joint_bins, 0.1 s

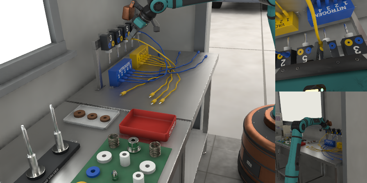R joints -36 17 79 -22 50 36, 822 475 1016, 64 11 -76, -16 99 0, 13. Camera 91 1572 1349, 49 -76 -44, -85 -52 -6

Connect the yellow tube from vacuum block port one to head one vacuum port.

128 128 129 125 124 131 0
